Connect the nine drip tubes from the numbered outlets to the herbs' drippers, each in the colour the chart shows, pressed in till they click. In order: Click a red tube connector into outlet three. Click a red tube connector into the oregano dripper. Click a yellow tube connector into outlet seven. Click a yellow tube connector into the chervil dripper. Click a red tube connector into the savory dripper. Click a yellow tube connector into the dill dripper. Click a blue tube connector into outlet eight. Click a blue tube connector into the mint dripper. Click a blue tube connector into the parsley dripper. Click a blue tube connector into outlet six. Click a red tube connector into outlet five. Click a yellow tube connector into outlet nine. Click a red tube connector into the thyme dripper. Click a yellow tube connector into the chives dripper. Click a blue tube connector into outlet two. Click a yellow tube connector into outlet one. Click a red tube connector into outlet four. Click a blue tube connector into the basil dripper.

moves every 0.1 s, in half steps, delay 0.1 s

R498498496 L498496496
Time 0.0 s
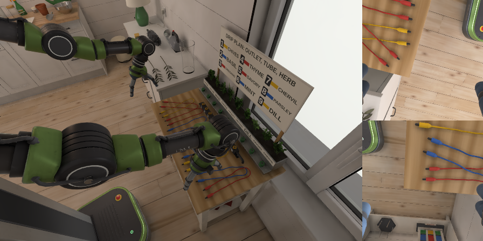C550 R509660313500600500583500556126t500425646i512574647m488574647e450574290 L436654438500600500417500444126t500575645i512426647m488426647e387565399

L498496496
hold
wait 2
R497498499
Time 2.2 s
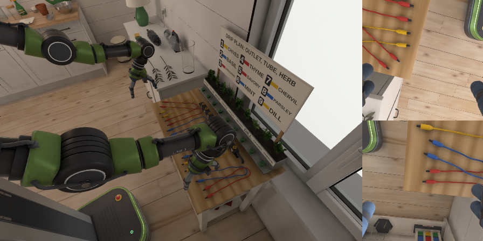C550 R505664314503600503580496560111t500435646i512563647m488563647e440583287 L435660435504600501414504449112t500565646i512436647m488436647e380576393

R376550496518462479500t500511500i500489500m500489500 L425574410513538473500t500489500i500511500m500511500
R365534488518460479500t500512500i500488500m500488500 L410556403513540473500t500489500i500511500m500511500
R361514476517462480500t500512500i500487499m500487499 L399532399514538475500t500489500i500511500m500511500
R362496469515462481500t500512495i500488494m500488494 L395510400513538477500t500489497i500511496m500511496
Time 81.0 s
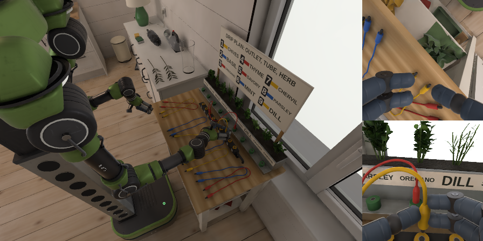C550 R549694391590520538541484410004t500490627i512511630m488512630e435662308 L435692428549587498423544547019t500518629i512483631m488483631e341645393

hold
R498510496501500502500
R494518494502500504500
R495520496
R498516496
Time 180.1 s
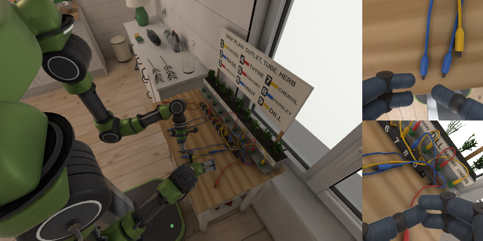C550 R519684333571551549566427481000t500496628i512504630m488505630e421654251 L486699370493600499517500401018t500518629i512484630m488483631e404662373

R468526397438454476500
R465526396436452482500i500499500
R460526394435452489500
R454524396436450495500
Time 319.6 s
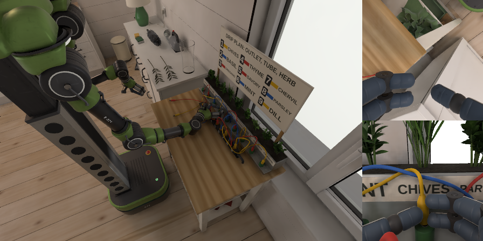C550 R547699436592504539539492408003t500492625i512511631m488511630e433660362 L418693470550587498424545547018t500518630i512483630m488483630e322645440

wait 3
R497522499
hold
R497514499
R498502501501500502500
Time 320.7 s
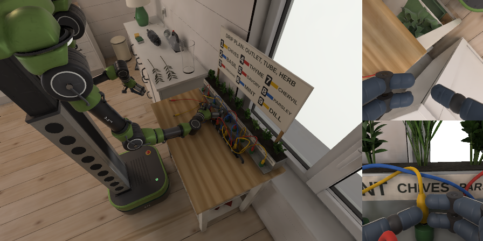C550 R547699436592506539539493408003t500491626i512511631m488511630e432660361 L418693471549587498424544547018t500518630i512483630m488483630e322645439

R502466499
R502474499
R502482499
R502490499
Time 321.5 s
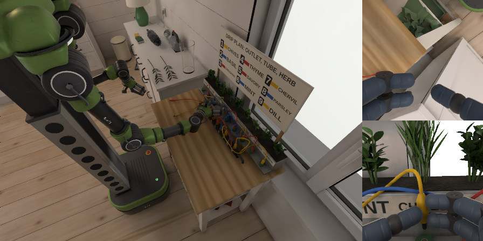C550 R548693436592505539539493408003t500491626i512511631m488511630e431660360 L418693471549587498424544547018t500518630i512483630m488483630e322645440

R496482497496498509500
R494464497494496519500
R494448497488492533500
R494446497485490544500
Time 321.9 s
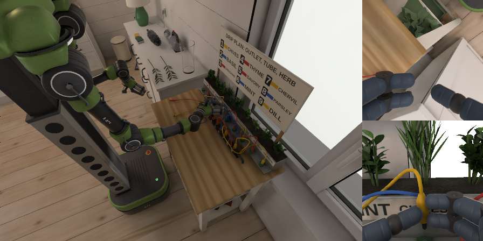C550 R547690436591510540541493409003t500491626i512511631m488511630e429661360 L418693471549587498424544547018t500518630i512483630m488483630e322645440

R494446497477498555500
R489448497469506562500
R473444492468508567500
R454442486470504572500
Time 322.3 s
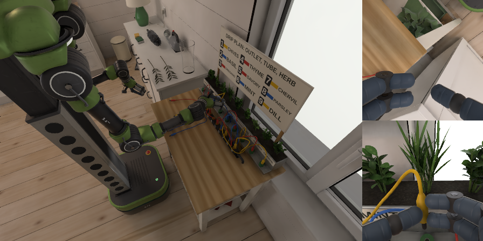C550 R546682436583539540545495411003t500491626i512511631m488511630e430660360 L418693471549587498424544547018t500518630i512483630m488483630e322645439

R437448484470502577500
R428462484468500576500
R420476486468502567500
R409486487470504554500
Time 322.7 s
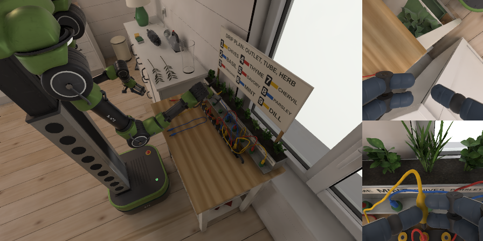C550 R536674434558576529545499411003t500491626i512511631m488511630e439658364 L418693471549587498424545547018t500518630i512483630m488483630e322645440

R389494486481504537500
R369498488493502522500
R356504493502498512500
R352508503504496512500
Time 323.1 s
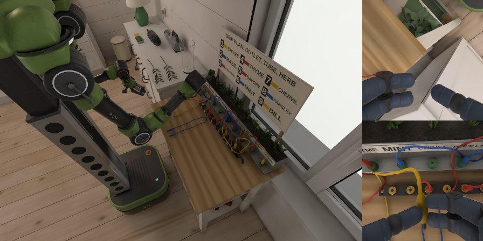C550 R519673431538591517544498410003t500491626i512511631m488511630e438658366 L418693471549587498424544547018t500518630i512483630m488483630e322645440

R355512516502492512500
R358516527501490515500
R363518536499486516500
R364520543498484517500
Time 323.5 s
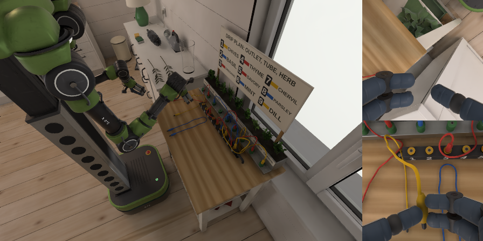C550 R494675433532593519547502412003t500491626i512511631m488511630e424661359 L418693471549587498424545547018t500518630i512483630m488483630e322645440

R363522545496480518500
R364524547494480519500
R372538545491480521500
R383556544485482524500
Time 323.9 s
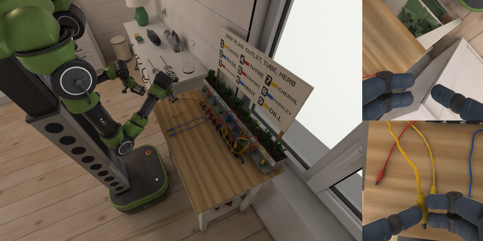C550 R468679442519596519556505417003t500491626i512511631m488511630e418662355 L418693471549587498424544547018t500518630i512483630m488483630e322645440

R410586534477490528500
R442608524469500532500
R484618508468508530500
R512610498474512523500
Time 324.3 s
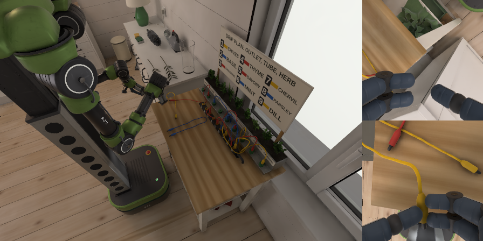C550 R453694447502600505559503419003t500491626i512511631m488511630e420661359 L418693471549587498424545547018t500518630i512483630m488483630e322645440

R520588491484510513500
R514566493492506506500
R504544495
R501528497
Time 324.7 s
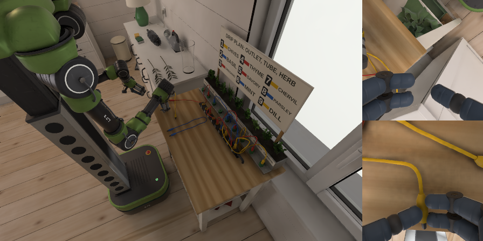C550 R455708446494600496555500416003t500491626i512511631m488511630e422661361 L418693471549587498424544547018t500518630i512483630m488483630e322645440

R500518500
Rt500511493i500490494m500490494
R500506500t500504498i500496498m500496498
Rt500499500i500501500m500501500
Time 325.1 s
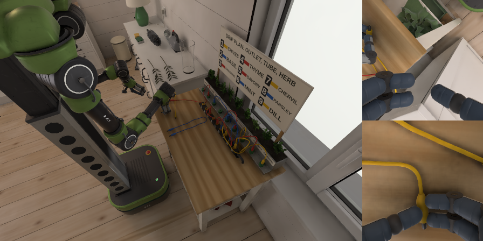C550 R455712446494600495554500416003t500491626i512511631m488511630e422661361 L418693471549587498424545547018t500518630i512483630m488483630e322645440

R499500498t500498500i500502500m500502500
Rt500496500i500503500m500503500
Rt500496500i500504500m500504500
hold
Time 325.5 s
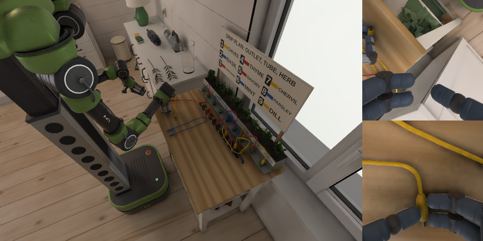C550 R455712446494600496554500416007t500489626i512513631m488513630e422661361 L418693471549587498424545547018t500518630i512483630m488483630e322645439

hold
Rm500502500
R499492498i500501500m500501500
R499486498
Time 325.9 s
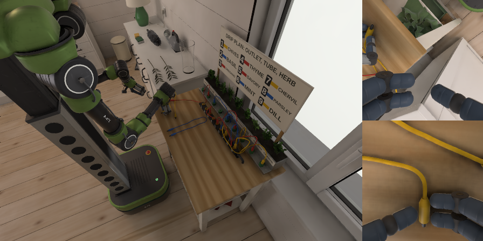C550 R455712446494600496554500416013t500486626i512516631m488516630e422661361 L418693471549587498424545547018t500518630i512483630m488483630e322645439

R496474497t500499501
R494464497t500498502
R491456496t500497503
R492452493t500497502
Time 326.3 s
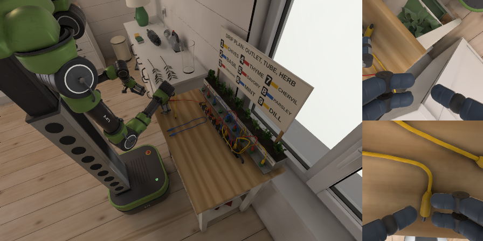C550 R455709446494600496554500416015t500485627i512517631m488516631e422661361 L418693471549587498424545547018t500518630i512483630m488483630e322645439

R492452493
R492454493
R493468495
R496482497
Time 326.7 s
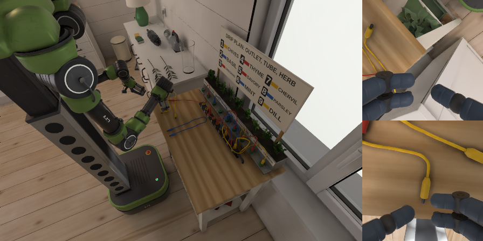C550 R454701445494600496554500416017t500483629i512517631m488516631e421661361 L418693471549587498424545547018t500518630i512483630m488483630e322645439

hold
hold
hold
R504510500500510500500
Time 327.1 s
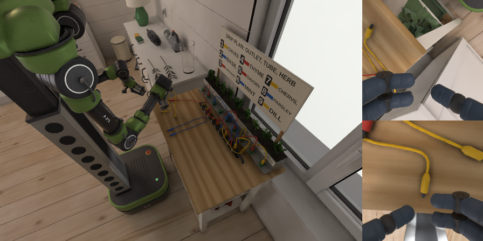C550 R453698445494600496555500416017t500483629i512517631m488516631e421661361 L418693471549587498424545547018t500518630i512483630m488483630e322645439

R511522499502520499500
R515532499502530499500
R515536499502532499500
R513538500502528499500
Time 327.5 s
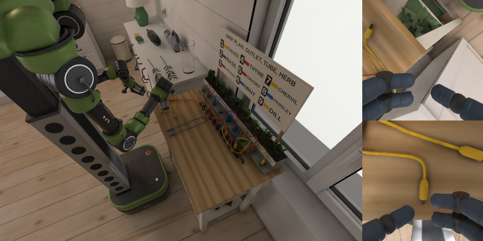C550 R456703445494600497542500409017t500483629i512517631m488516631e420661359 L418693471549587498424545547018t500518630i512483630m488483630e322645439

R511540499500520500500
R506538499
R502538499500506500500
R499534498
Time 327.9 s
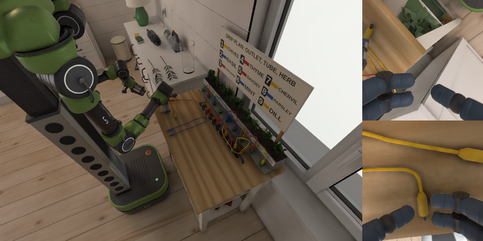C550 R457709445493600497534500406017t500483629i512517631m488516631e420661358 L418693471549587498424545547018t500518630i512483630m488483630e322645439

R499532498
R499520498
hold
Rt500499501
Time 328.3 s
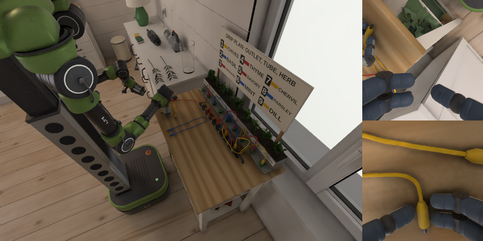C550 R457713445493600498533500406017t500483628i512517630m488516631e419662358 L418693471549587498424545547018t500518630i512483630m488483630e322645440

Rt500503501i500495500m500495500
R499508498
Rt500503501m500495500
Rt500503502i500496501m500495500
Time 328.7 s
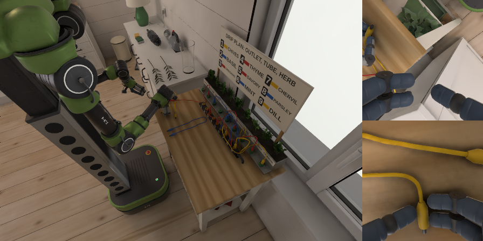C550 R457713445494600498533501406010t500486628i512513630m488512631e419662357 L418693471549587498424545547018t500518630i512483630m488483630e322645440

Rt500498502i500496501m500500499
Ri500496501m500501500
R500508496t500502499i500499499m500497498
Rt500510495i500494497m500491496
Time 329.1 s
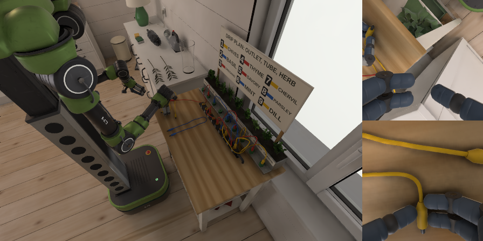C550 R457713445494600498533501406009t500485628i512510630m488512631e419662357 L418693471549587498424545547018t500518630i512483630m488483630e322645440

Rt500516490i500490494m500486493
Rt500516489i500488493m500486492
hold
R499506498t500514491
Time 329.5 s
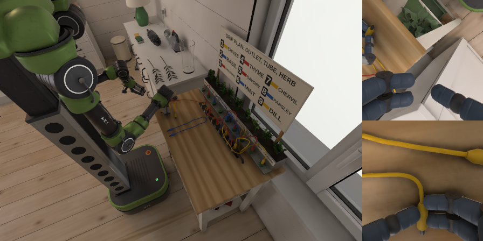C550 R457713445494600498533500406004t500489626i512509629m488510630e419662357 L418693471549587498424545547018t500518630i512483630m488483630e322645440

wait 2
R499500498
R499492498
R499482498
R499472498
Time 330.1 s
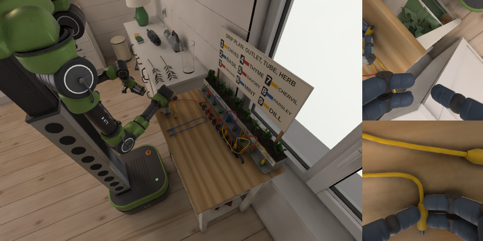C550 R457713445494600498533500406003t500489626i512509629m488510630e419662358 L418693471549587498424545547018t500518630i512483630m488483630e322645439

R499464498
R500460500
R500464500
hold
